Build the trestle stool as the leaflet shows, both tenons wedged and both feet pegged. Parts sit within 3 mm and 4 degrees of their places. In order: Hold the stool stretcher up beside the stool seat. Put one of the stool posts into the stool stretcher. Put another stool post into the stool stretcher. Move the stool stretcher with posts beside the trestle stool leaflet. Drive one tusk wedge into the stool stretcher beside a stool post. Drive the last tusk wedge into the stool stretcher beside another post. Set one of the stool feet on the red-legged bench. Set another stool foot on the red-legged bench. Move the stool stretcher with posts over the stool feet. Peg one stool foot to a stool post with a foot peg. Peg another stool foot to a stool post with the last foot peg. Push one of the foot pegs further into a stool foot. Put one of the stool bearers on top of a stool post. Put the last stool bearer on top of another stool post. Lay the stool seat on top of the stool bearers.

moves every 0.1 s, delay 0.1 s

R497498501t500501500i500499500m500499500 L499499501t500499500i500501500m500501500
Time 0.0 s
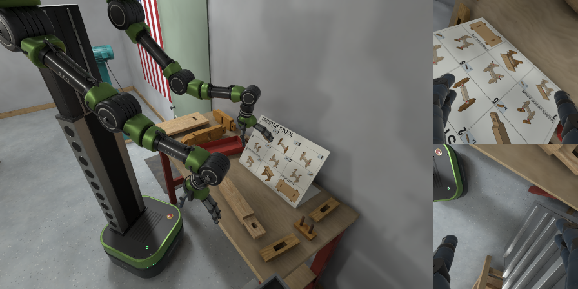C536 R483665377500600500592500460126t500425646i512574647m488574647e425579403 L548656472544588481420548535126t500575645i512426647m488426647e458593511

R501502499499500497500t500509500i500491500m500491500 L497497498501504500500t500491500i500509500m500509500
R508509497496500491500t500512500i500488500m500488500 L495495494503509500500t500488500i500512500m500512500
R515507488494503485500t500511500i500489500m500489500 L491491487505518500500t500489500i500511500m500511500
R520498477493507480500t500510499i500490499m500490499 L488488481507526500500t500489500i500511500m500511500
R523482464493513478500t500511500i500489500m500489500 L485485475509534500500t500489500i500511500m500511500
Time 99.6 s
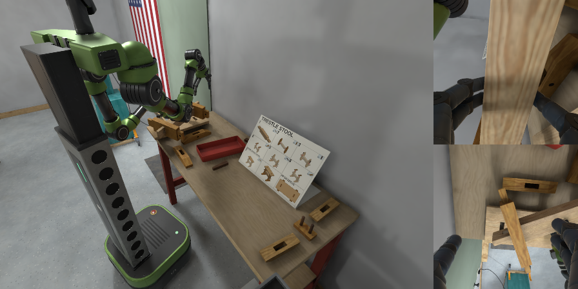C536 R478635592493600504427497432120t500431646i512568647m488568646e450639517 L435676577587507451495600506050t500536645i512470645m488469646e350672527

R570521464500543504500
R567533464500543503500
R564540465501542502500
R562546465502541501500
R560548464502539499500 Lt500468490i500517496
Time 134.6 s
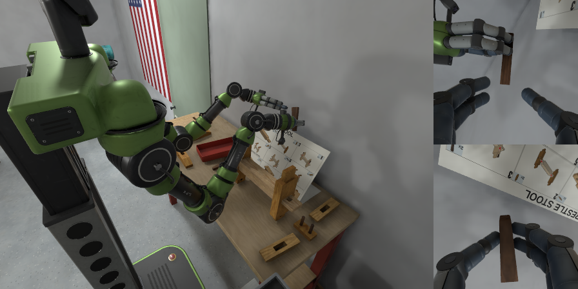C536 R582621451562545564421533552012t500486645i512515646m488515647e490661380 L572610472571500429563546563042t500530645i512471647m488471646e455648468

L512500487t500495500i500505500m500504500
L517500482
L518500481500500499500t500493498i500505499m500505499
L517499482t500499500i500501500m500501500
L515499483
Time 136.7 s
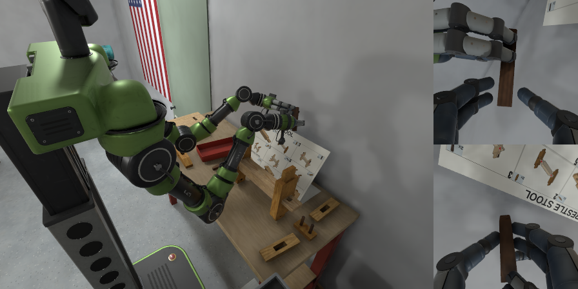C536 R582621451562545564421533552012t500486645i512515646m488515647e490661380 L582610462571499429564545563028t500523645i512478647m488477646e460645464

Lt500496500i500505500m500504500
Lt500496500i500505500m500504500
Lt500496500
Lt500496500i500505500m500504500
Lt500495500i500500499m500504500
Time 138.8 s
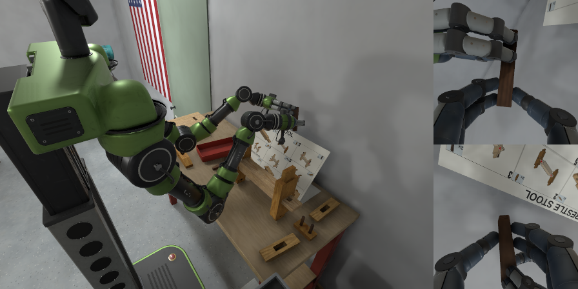C536 R582621451562545564421533552016t500483646i512516647m488517647e490661380 L582610462571499429564545563012t500514644i512485646m488485646e460645464

Rt500494500i500506500m500506500
Rt500495500i500504500m500504500
Rm500501500
hold
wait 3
R492493491 L499491504
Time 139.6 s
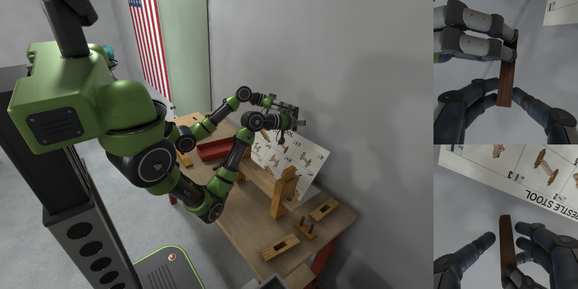C536 R582621451562545564421533552026t500478646i512521647m488521647e490661380 L582610462571499429564545563012t500514644i512485646m488485646e460645464

R483488483499500499500 L497483510501501500500
R470484475495500496500 L488475518507505501500t500476488m500521490
R460485473488500492500 L476474525515511502500
R453493479479499485500 L458480533523516501500
R451503487471498480500 L443491539526520501500
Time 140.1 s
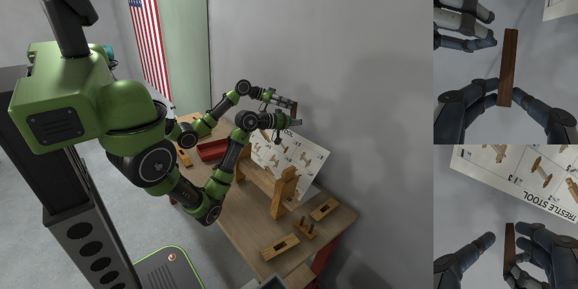C536 R573617444564547561423541549026t500478646i512521647m488521647e484664377 L578604468566506425567540562012t500514644i512485646m488485646e463640470

R451512494465498476500 L432506540526519499500
R451517498463498474500 L427519536522517498500
R451520499462498473500 L426534527518514496500
R451522498462497473500 L428544517514511495500
R451524498462497473500 L431553504511508494500
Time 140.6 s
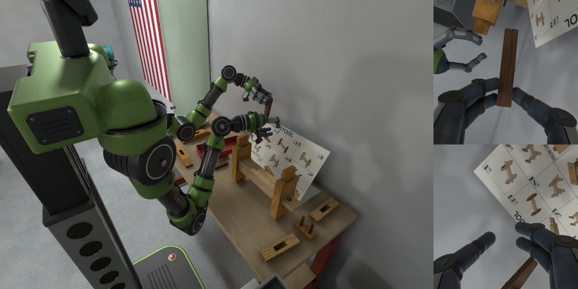C536 R554622442578549539441579518026t500478646i512521647m488521647e469670368 L552609482549529418581519555012t500514644i512485646m488485646e453645479

R451526498462497473500 L436559493508505493500
R452529498462497473500 L442563481505503492500
R452531498462497473500 L448565472503501492500
R452533497463497474500 L458563466502500493500
R452535497463497474500 L469558464501500494500
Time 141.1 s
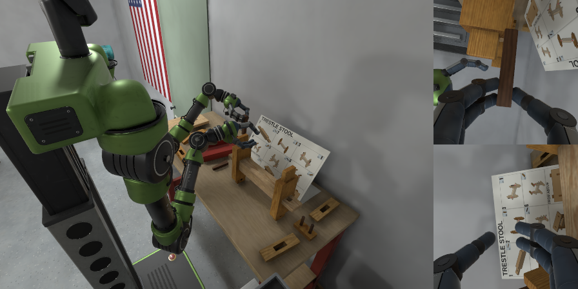C536 R535633442592535519472591469026t500478646i512521647m488521647e459673352 L529633479548531418585506552012t500514644i512485646m488485646e429663467

R453537497463497474500 L484549469500500496500
R453539497463497473500 L496538476
R455540497464498474500 L502524485
R458539497466498476500 L502513492
R466532498472498481500
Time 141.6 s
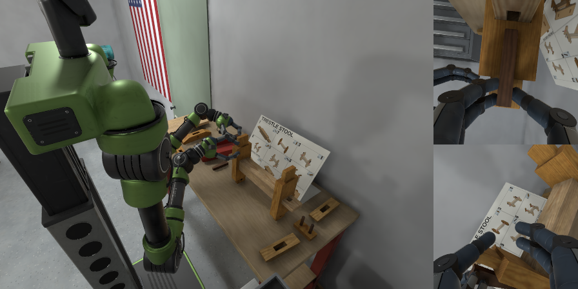C536 R517647442599509510502567426026t500478646i512521647m488521647e458672338 L524650470550529418585502552012t500514644i512485646m488485646e419669457

R474525498479499485500
R484515498487499491500 Lt500477489i500524489m500522490
R491508498
hold
hold
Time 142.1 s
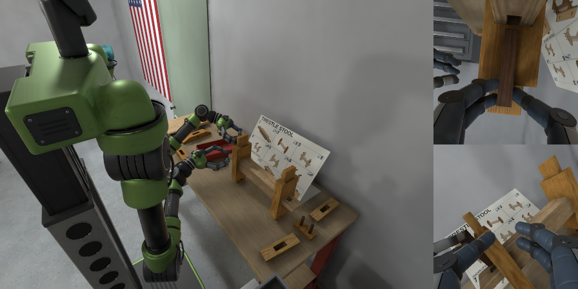C536 R509655441599496511512547412026t500478646i512521647m488521647e459672334 L524650469550529418585502552012t500514644i512485646m488485646e419669457

hold
hold
L500503500
L501507501501500501500
L501509501
L500508500
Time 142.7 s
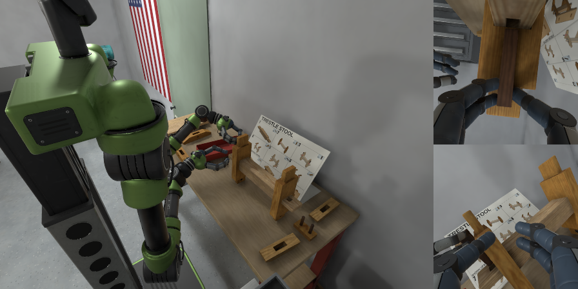C536 R509655441599496511512546412026t500478646i512521647m488521647e459672333 L524652469549530418585502552012t500514644i512485646m488485646e419669457

L500508499
L499508498
L500509498
L500508499
L500506499
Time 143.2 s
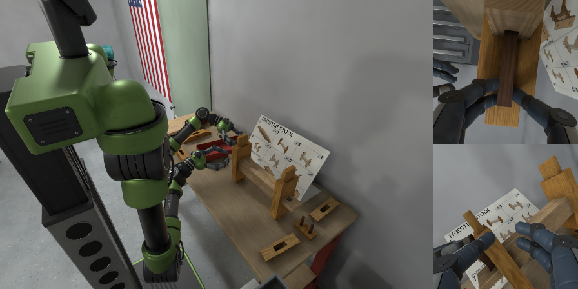C536 R509655441599496511512546412026t500478646i512521647m488521647e459672333 L524655469549530418585502552012t500514644i512485646m488485646e418669456

hold
L499501499
hold
hold
L499504499
L499509499
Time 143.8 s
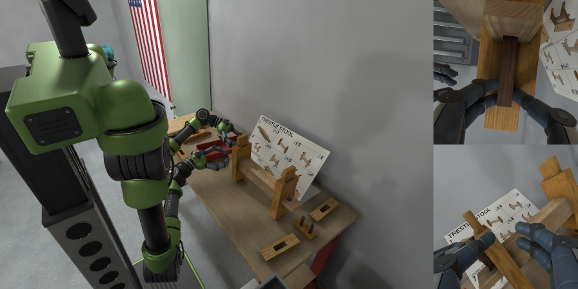C536 R509655441599496511512546412026t500478646i512521647m488521647e459672333 L524657469549530418585502552012t500514644i512485646m488485646e418669456

L499513499
L499515498
L500515498
L500516498
L500515498
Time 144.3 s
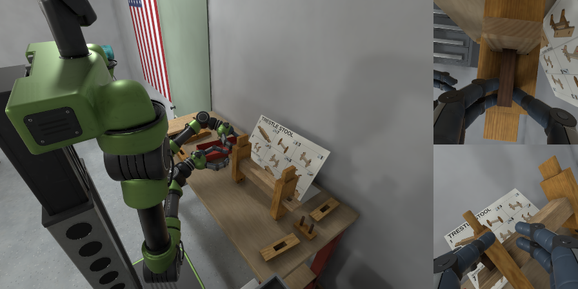C536 R509655441599496511512546412026t500478646i512521647m488521647e459672333 L524662469549530418585502552012t500514644i512485646m488485646e416670454

L500515498
L500515499
L500514499
L499511499
hold
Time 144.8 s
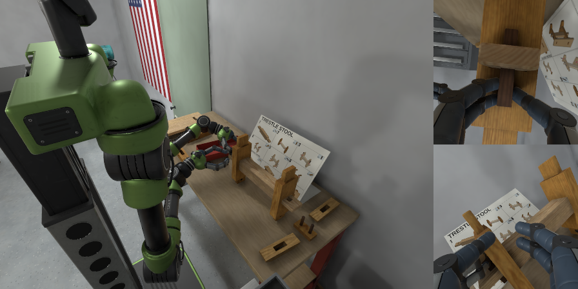C536 R509655441599496511512546412026t500478646i512521647m488521647e459672333 L524668469549530418585502552012t500514644i512485646m488485646e415670454

L499502499
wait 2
Lt500488495i500512495m500512495
Lt500501500i500501500m500501500
Lt500501500i500499500m500499500
Lt500502500i500497500m500497500
Lt500503500i500496500m500496500
Lt500506500i500493500m500494500
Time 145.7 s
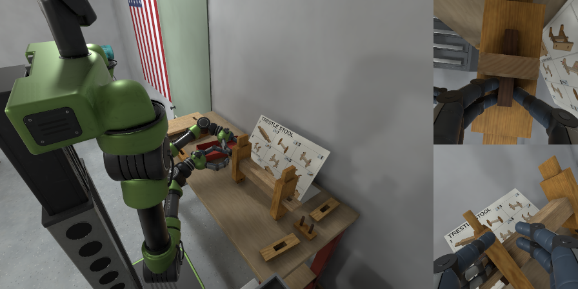C536 R509655441599496511512546412026t500478646i512521647m488521647e459672334 L524669469549530418585502552017t500517645i512483647m488483646e415670453

Lt500506500i500495500
Lt500504501
Lt500502501
hold
Lt500501500
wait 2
L493496508
L487492518
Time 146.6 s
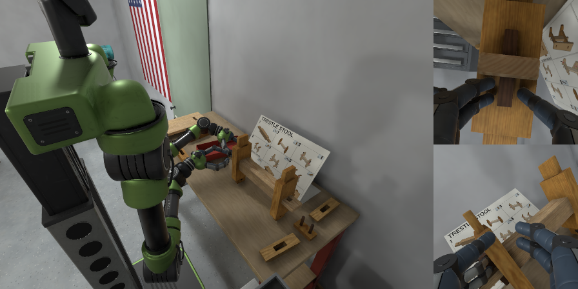C536 R509655441599496511512546412026t500478646i512521647m488521647e459672333 L524669469549530418585502552029t500524645i512478647m488478646e415670453

L483489525
L483489525
L487492518
L493495510500500500500
L497498503
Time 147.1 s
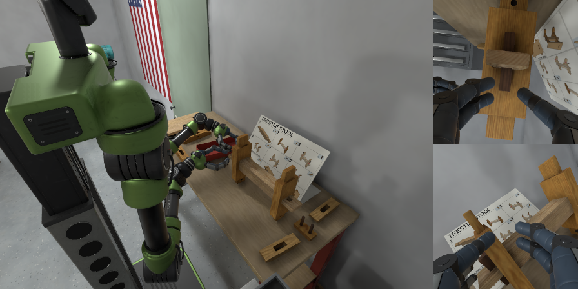C536 R509655441599496511512546412026t500478646i512521647m488521647e459672333 L519666477549530419585502552030t500524645i512478647m488478646e415670456

hold
hold
L499499499
R499497500 L499496499
R499492499e500492501 L499491499e500492500
R500485499e500485500 L499485499e500485500
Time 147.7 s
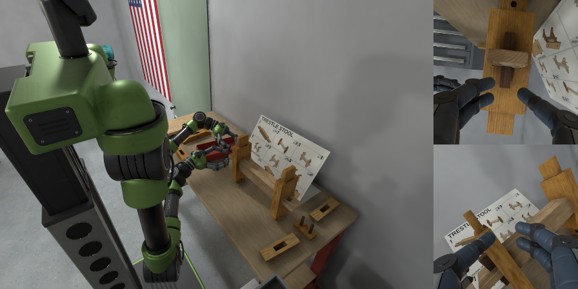C536 R509654442599496511512546412026t500478646i512521647m488521647e459671334 L519665478549530418585502552030t500524645i512478647m488478646e415669457

R500478499e500477500 L499478499e500477500
R500472499e500474500 L499472499e500473500
R499466499e500472501 L500466499e501471501
R499465499e500471501 L500465499e501471501
R499467499e500471501 L500467499e501471501
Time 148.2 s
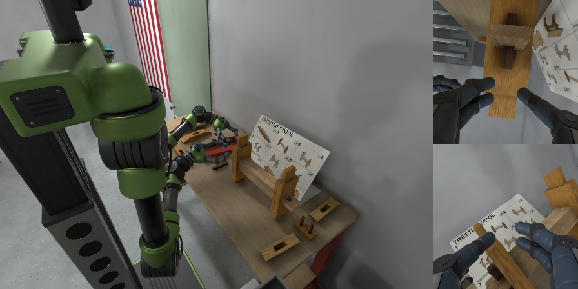C536 R509645441599496511512546412026t500478646i512521647m488521647e459664334 L519656478550530419585502552030t500524645i512478647m488478646e415662457

R499469499e500471500 L499470499e500471500
R499470499e500471500 L499470499e500471500
R499470499e500471500 L499470499e500471500
R499471499e500471500 L499471499e500471500
R500471499e500471500 L500471499e500471500
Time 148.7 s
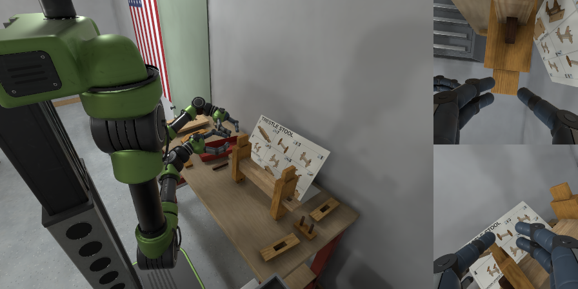C536 R509633441599496511512546412026t500478646i512521647m488521647e459652334 L519644478549530418585502552030t500524645i512478647m488478646e416650457

R500470499e500471500 L500470499e500471500
R500470499e500471500 L500470499e500471500
R499470499e500471500 L499470499e500471500
R499471499e500471500 L499471499e500471500
R499472499e500471500 L499472499e500471500
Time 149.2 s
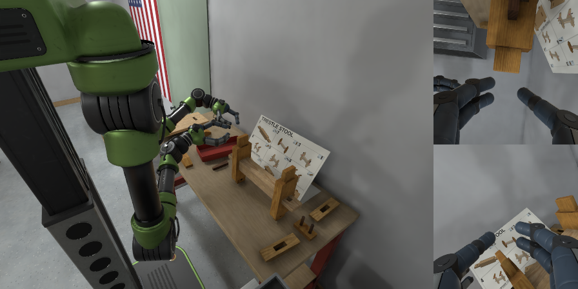C536 R509621441599496511512546412026t500478646i512521647m488521647e459641334 L519632478549530418585502552030t500524645i512478647m488478646e416639457

R499472499e500471500 L499472499e500471500
R499471499e500471500 L499471499e500471500
R499470499e500471500 L499470499e500471500
R499471499e500471500 L499471499e500471500
R500474499e500471500 L500474499e500471500
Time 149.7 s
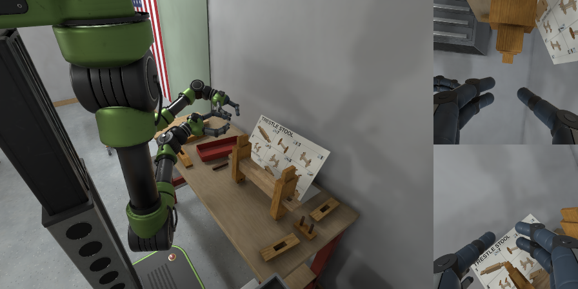C536 R509610442599496511512546412026t500478646i512521647m488521647e459630334 L519621478549530418585502552030t500524645i512478647m488478646e416628457

R500480499e500474500 L500479499e499474499
R500487499e500482500 L500486499e499482499
R499493499
hold
hold
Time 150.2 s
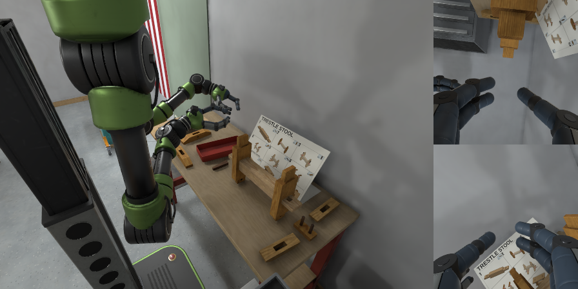C536 R509604442599496511512546412026t500478646i512521647m488521647e459621334 L519615478549530418585502552030t500524645i512478647m488478646e415619457

L499498499
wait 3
R500496493501498501500t500493500i500508500m500508500 L496507499501495503500t500508500i500492500m500492500
R501493488502495502500t500492500 L493517500501490507500
R502491484502494503500 L487532500503482513500
R502491483502493503500 L483543500504476518500
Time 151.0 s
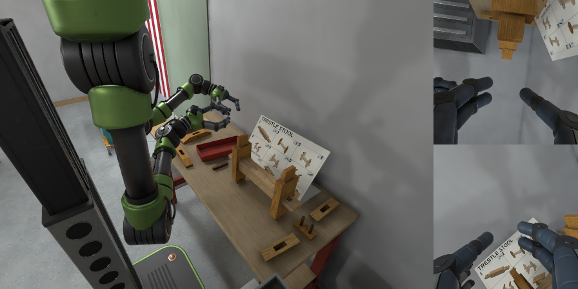C536 R509603440599497513513547413035t500473646i512526647m488525647e459620331 L518617478552532421583504556040t500529645i512473647m488473646e414619455

R501493487 L480552500505470522500
L479557500505467525500
L478560501506466526500
L478561502506465526500
L478562503507465526500
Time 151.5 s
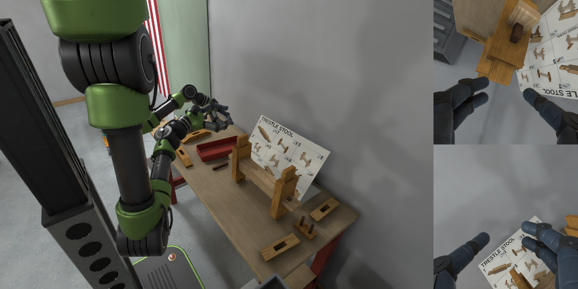C536 R509601436598499519517549414042t500470646i512529647m488528647e458619325 L511640479565556449548521585045t500532645i512470647m488470646e398622440

L478562503507465526500
L478561503507465526500
L479561503507465526500
L479561504507465526500
L481561504507465526500
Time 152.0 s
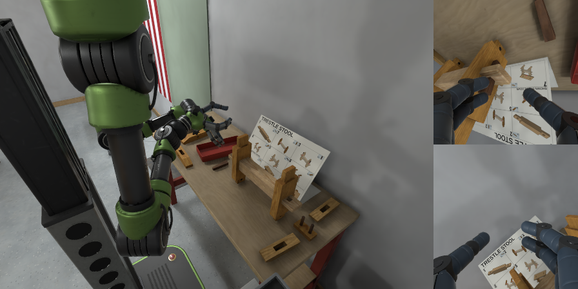C536 R509601436598499519517549414042t500470646i512529647m488529647e458619325 L503663481558579481501522597045t500532645i512470647m488470646e393621438

L482558504507466525500
L484553504507469524500
L486543503506475520500
L489532502504481515500
L492519501503488509500
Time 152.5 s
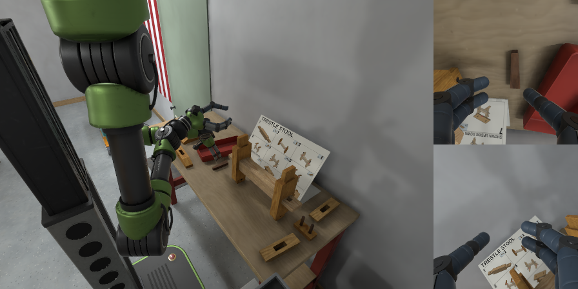C536 R509601436598499519517549414042t500470646i512529647m488529647e458619325 L496686484531595509455506589045t500532645i512470647m488470646e404621442

hold
hold
L499500500500499501500
hold
hold
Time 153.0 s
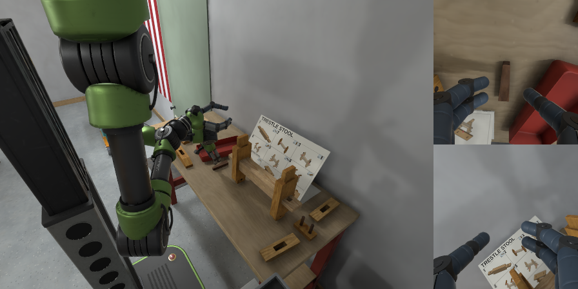C536 R509601436598499519517549414042t500470646i512529647m488529647e458619325 L494691484522596515445499584045t500532645i512470647m488470646e409621443

L502508501499499500500t500496500i500504500m500503500
L504517503t500495500i500505500m500504500
L507525505499498500500t500495500i500505500m500504500
L507528506t500496500m500504500
L507527505t500493499i500505499m500504500
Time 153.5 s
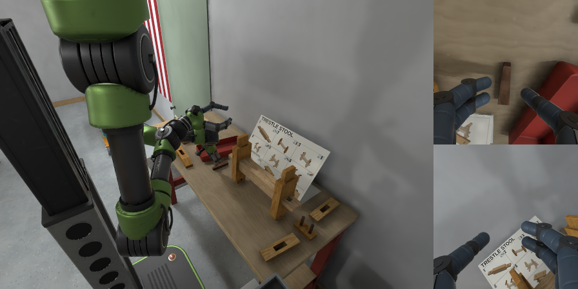C536 R509601436598499519517549414042t500470646i512529647m488529647e458619325 L495696485521597514444500583038t500528645i512474647m488473646e412621443

L505525504t500499500i500501500m500502500
L504522503
L503519502
L502513501
hold
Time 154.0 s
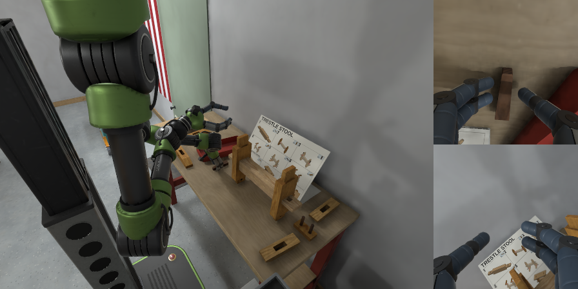C536 R509601436598499519517549414042t500470646i512529647m488529647e458619325 L498706487521597514444500583033t500525645i512476647m488476646e418619445

hold
hold
hold
Lt500496500i500503500m500503500
Lt500495500i500504500m500504500
hold
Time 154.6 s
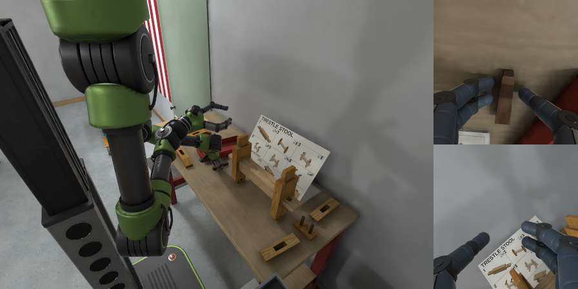C536 R509601436598499519517549414042t500470646i512529647m488529647e458619325 L498707487521597514444501583032t500525645i512476646m488476646e419619445

Lt500495500i500504500m500504500
Lt500495500i500504500m500504500
Lt500495500
Lt500495500i500504500m500504500
Lt500495500m500504500
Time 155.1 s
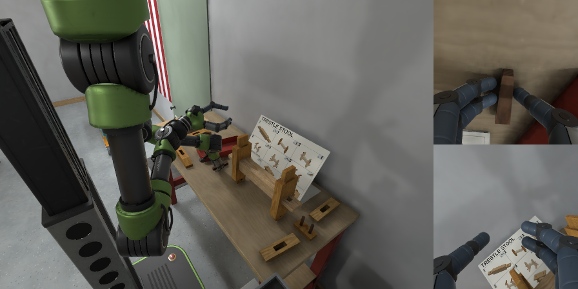C536 R509601436598499519517549414042t500470646i512529647m488529647e458619325 L499707487521597514443501582019t500517645i512480646m488482646e420619445

Lt500498500i500504500m500501500
Lt500501500m500499500
Li500504501
hold
Li500504500
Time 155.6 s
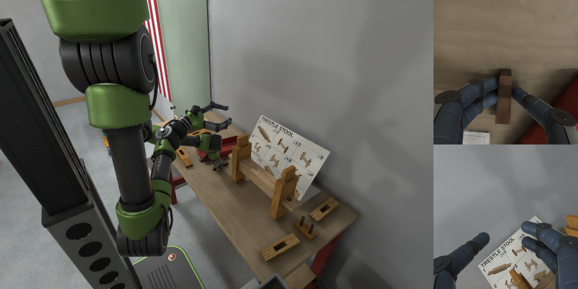C536 R509601436598499519517549414042t500470646i512529647m488529647e458619325 L499707487521597514443501583017t500516646i512483647m488482647e420619445

Li500505500
Li500506500
Lt500497499i500502500m500502500
Lt500491496i500505497m500506498
Lt500485494i500509496m500510497
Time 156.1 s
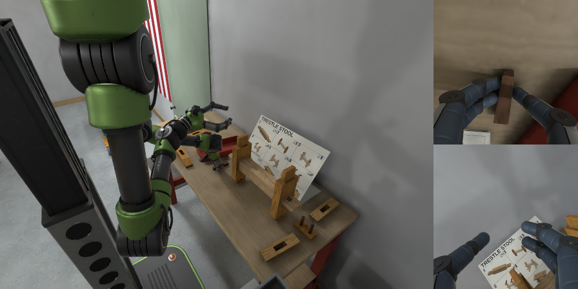C536 R509601436598499519517549414042t500470646i512529647m488529647e458619325 L499707487522597514443501582015t500515645i512485647m488483646e420619445

Lt500485493i500511495m500511496
Lt500487495
hold
hold
R508505497503501506500 L498491500
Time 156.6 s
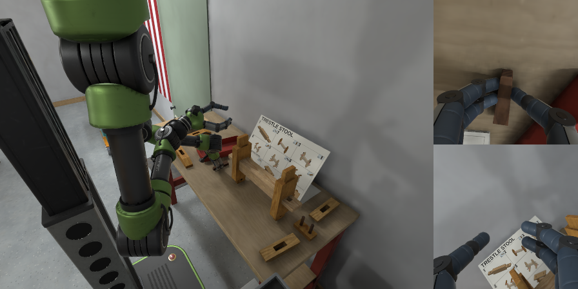C536 R509601436598499519517549414042t500470646i512529647m488529647e458619325 L499707487521597514443501582012t500514644i512485646m488483646e420619445

R518512495505503513500 L498481500
R531521491509505522500 L499465499500501500500t500490496i500509497m500509497
R538528489513507530500 L497453497499504500500t500492497i500508497m500508497
R537533488518508535500 L494440493497515499500
R530535489522510537500 L489432488494526497500t500491497i500509497m500509497
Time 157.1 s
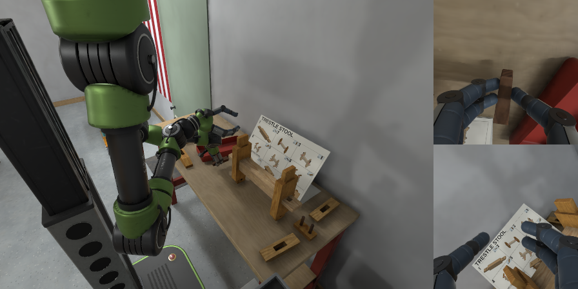C536 R521610433596525514496562422042t500470646i512529647m488529647e455619326 L498694486522597512448501585013t500514644i512485646m488483646e413620444

R519535491525511537500 L485426483492535496500t500489496i500510497m500510497
R510534494527511536500 L482425481491540496500t500487495i500511496m500511496
R501531496528512535500 L481427480491542495500
R496529497529513534500 L482431480491543495500
R490525499531513533500 L483436479491544495500t500488495
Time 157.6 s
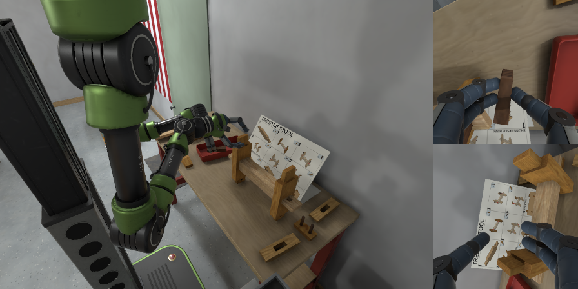C536 R525623430579558517457574449042t500470646i512529647m488529647e454620329 L492669480527596490490513599012t500514645i512485646m488483646e399622441

R486522499532514532500 L483441479491544495500
R483518501532514531500 L484449480491542495500
R481516501532514530500 L485456482491539496500
R479513502533515530500 L488467485493532496500
R478511503533515529500 L491476489495524497500
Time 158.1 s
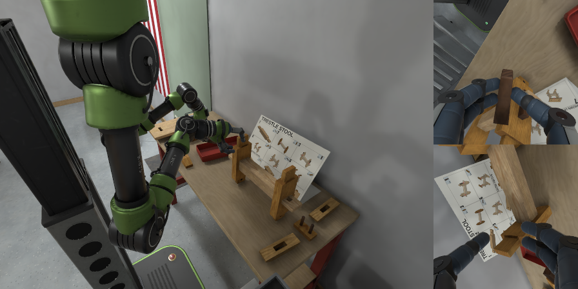C536 R518632432553575538419559496042t500470646i512529647m488529647e453619328 L486647471518591463548525584012t500514645i512485646m488483646e396622439

R478509504533515529500 L494486492496515498500t500490496i500509497m500509497
R479507504533515529500 L496492496498508499500t500492497i500508497m500507497
R479505505533516530500
R479504505532516530500
R480504505531516531500
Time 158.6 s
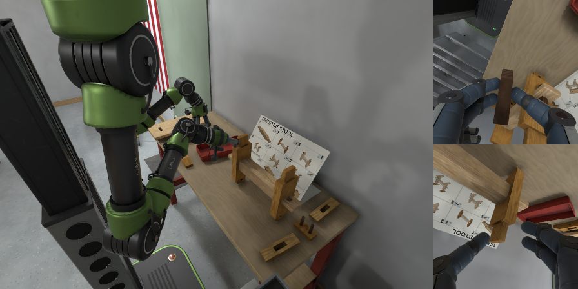C536 R511635434537570561407522531042t500470646i512529647m488529647e452618324 L484643469514590458559526576013t500514645i512485646m488483646e397622439

R480503505531516531500
R481503505530517532500
R481503506530517532500
R482503506528517533500
R482504506527516534500
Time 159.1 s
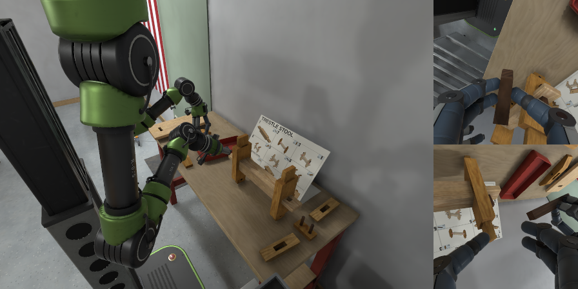C536 R503636438528552581419467549042t500470646i512529647m488529647e450617320 L484643469514590458559526576013t500514645i512485646m488483646e397622439

R482504506526516535500
R482504506525516536500
R481504506523516538500
R481505507522515538500
R481505507520514538500
